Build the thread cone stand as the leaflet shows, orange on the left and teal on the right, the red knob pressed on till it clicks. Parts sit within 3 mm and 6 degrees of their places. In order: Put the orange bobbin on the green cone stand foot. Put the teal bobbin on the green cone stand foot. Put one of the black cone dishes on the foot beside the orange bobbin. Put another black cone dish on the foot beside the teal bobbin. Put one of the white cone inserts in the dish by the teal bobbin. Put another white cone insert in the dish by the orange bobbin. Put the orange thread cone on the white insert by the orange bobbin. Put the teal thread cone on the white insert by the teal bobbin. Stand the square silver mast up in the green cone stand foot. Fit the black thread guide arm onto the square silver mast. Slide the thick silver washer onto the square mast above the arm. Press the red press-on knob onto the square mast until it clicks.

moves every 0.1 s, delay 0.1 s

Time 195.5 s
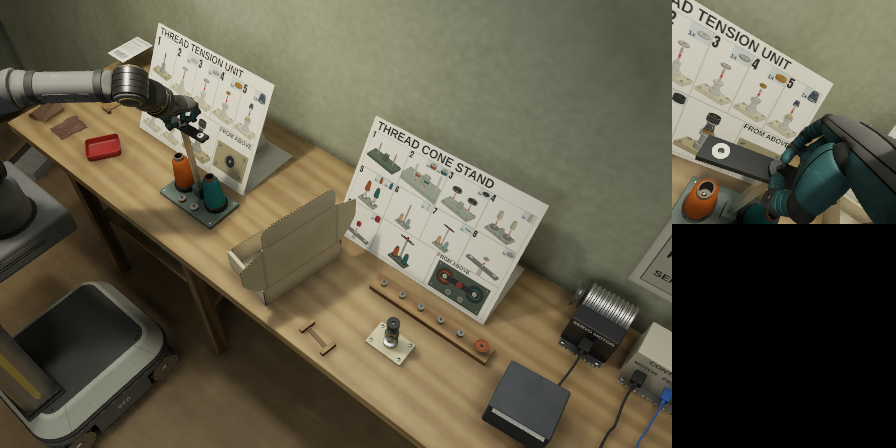C551 R410717496481597515580506559008t514524591i515552592m505538553e321678469

R500496501t500497500i500503500
R500492501t499494500i499507500m500500502
R501488500i499507500m500500505
R501485500t500498500i499505499m500498506
R501485500m500499506
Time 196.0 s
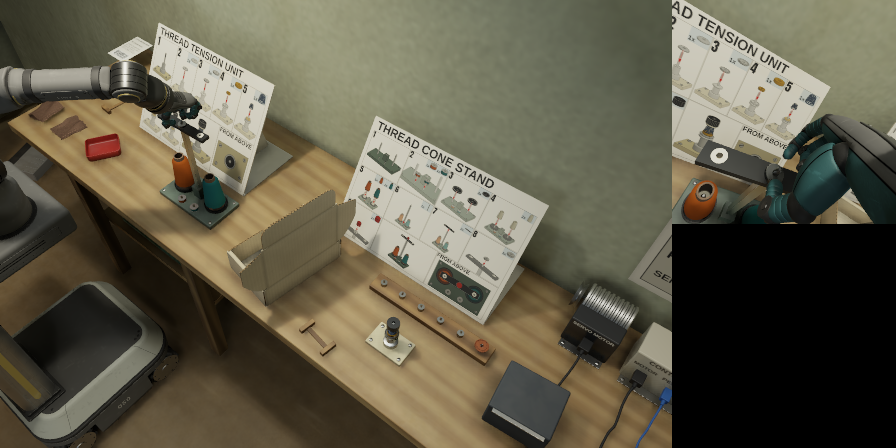C551 R410714496481597515580506559017t513518590i514559592m505537556e321678469

R500486501m500500505
R500491501
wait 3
Rt500499501i500500502
Rt500496506i500506508m499500508
Rt500486513i501516513m499508526
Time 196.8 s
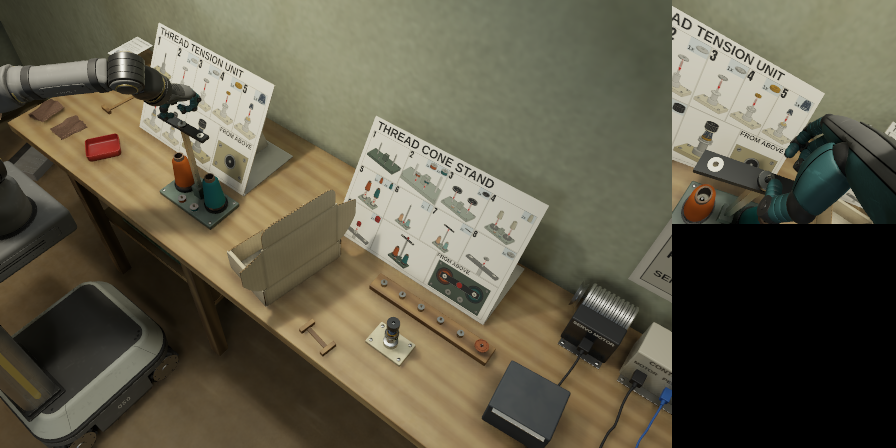C551 R410709496481597515580506559018t514519591i514561592m505537562e323679469

Rt502476512i503524510m499532539
Rt500476506i505520504m501545533
Rt498485501i503509501m501543517
Rt498493499i504504500m501526503
Rm500512499
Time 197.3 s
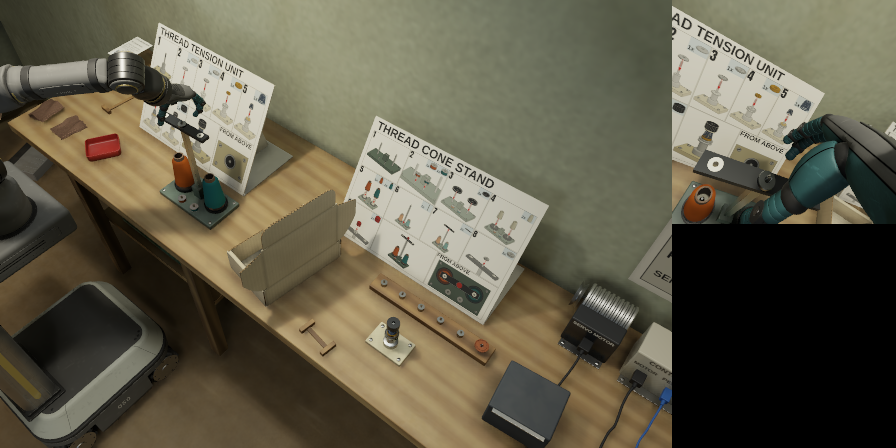C551 R410709496481597515580506559078t514492604i518588605m505578606e323679469

Rm500505499
hold
R498499504t500504501i500495501m500494500
R493498511499501500500t500510501i500490500m500488500
R486496522499501499500t500514501i500489500m500488500
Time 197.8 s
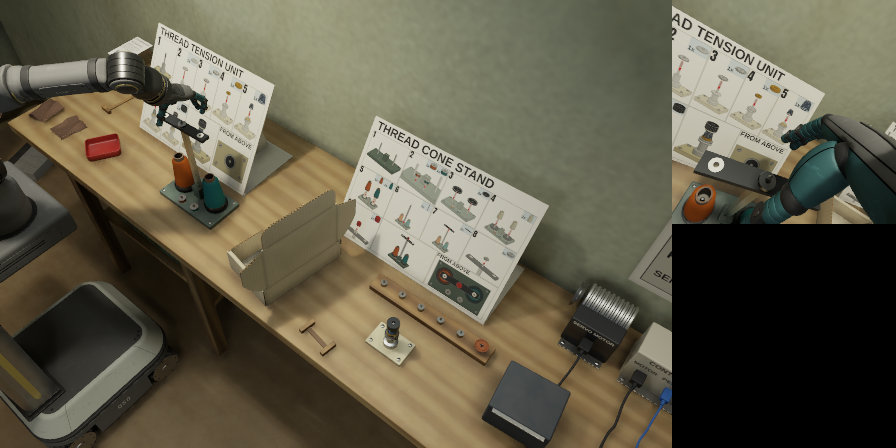C551 R409709497481597515581506559081t513492604i520584606m505586605e322679469

R478495534498502499500t500513500i500493499m500488500
R472493543498502498500t500511500i500492499m500488500
R467493550498503498500t500512500i500489500m500488500
R464492553498503498500t500506500i500488500m500490500
R463492555498504498500t500504500i500495500m500495500
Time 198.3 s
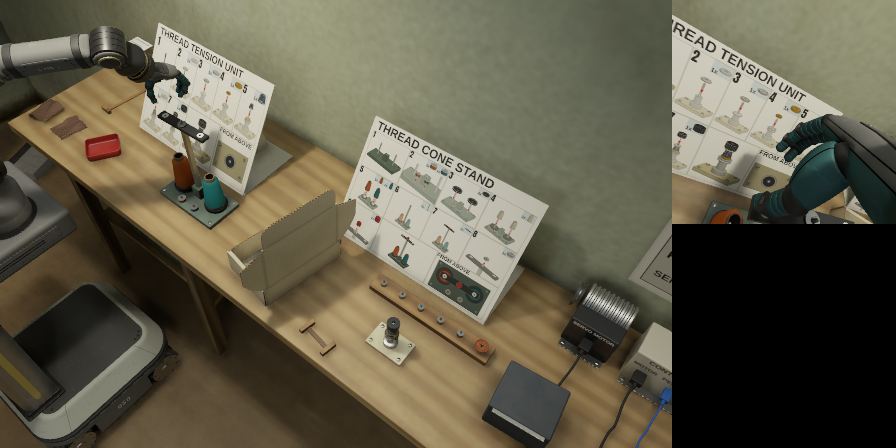C551 R398707513484598513583506556043t513511605i520568605m505567605e311673475

R464492555498503498500t500503500i500496500m500497500
R465495555498503498500t500503500
R466499555498503498500t500501500i500499500
R467503556498503498500t500506499i500496499m500496499
R467507556498503498500t500502500i500499500m500499500
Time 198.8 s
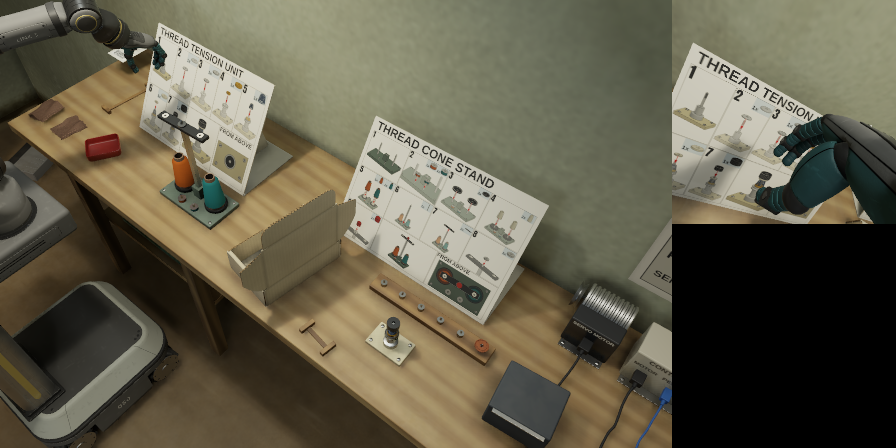C551 R382705537488599511586505551035t513515605i520562605m505562605e299671481

R468510556498503499500m500501500
R468512556498503499500i500502500
R469514557498503498500i500501500
R469514557
R469514557499502498500
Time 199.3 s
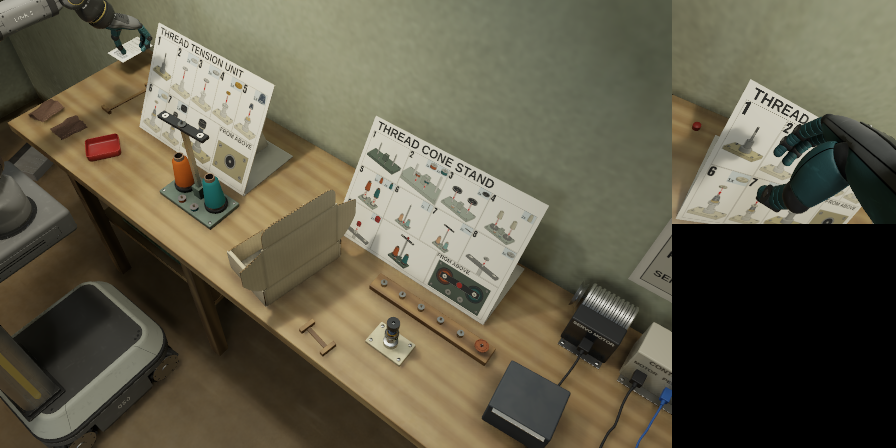C551 R367710562491599507588504547033t513517605i520562605m505562605e299671484

R470514556499503498500
R471515556499503498500e530513526
R476519552499503498500
R485525547499503498500
R497533539498503498500
